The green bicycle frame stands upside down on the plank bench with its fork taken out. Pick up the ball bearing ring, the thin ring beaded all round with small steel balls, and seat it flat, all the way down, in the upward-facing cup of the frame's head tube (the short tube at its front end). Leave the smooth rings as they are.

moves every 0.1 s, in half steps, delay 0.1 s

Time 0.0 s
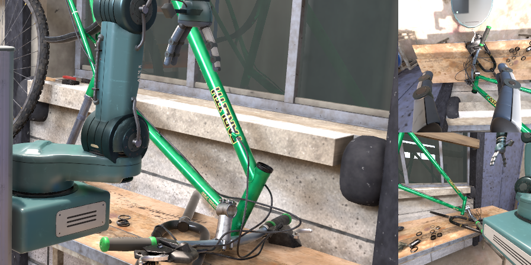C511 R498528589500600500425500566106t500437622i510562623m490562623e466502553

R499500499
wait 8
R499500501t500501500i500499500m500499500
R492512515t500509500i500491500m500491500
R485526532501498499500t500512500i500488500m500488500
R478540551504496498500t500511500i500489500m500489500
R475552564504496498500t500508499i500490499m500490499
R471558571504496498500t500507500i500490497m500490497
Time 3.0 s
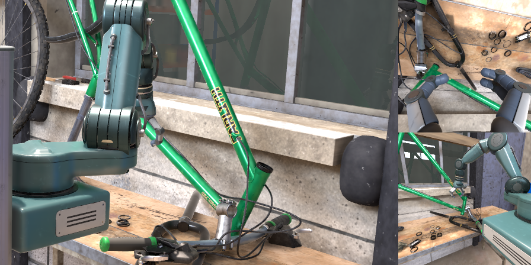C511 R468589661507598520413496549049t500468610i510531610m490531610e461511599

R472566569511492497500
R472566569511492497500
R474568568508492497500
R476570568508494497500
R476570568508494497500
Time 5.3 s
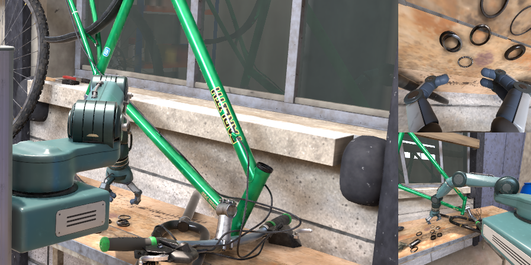C511 R454639705509594534407496536049t500468609i510531610m490531610e450553637

hold
hold
hold
R502510510
R505522521
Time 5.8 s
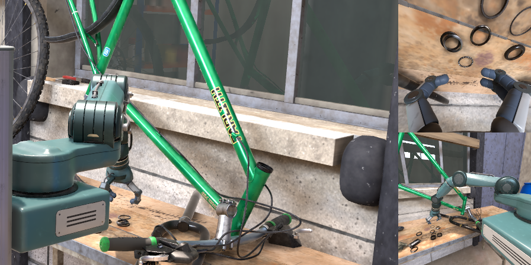C511 R454639705509594534407496536049t500468609i510531610m490531610e450554638

R505528524
R504532522
R504532514
R502530507
R501524501
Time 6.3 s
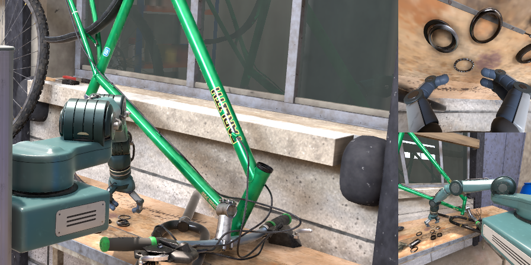C511 R455649711509594534407496536049t500468609i510531610m490531610e448567641

R501520499
R500514497
R500508497
hold
R501502496
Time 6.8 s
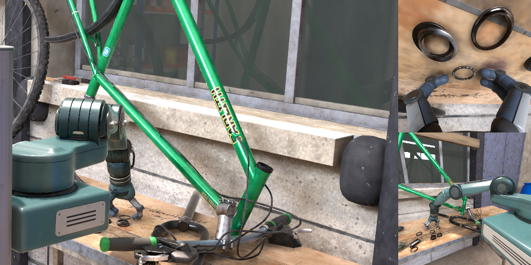C511 R455652711509594534407496536049t500468609i510531609m490531610e447571641

hold
Ri500501502
Rt500504499i500496501m500496499
Rt500512499i500488500m500488499
hold
Rt500505500m500495500
Rt500499500i500498501m500496500
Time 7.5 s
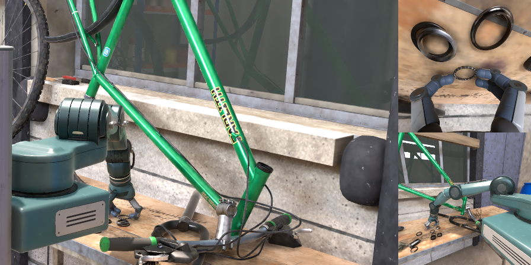C511 R455652712509594534407496536031t500477609i510524609m490521609e447571641

Rt500498499i500499500m500500499
Rt500500498i500498499m500499499
Rt500502499i500496500m500497500
Rm500497500
Rt500503500
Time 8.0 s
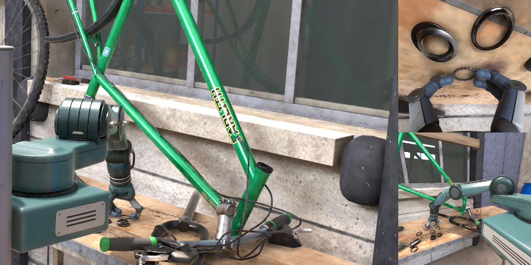C511 R455652712509594534407496536030t500476608i510523608m490519609e447571641

Ri500496500
R501500496i500495500m500498500
R501496496t500503499
R501490496t500504499
R501480496
R498472496
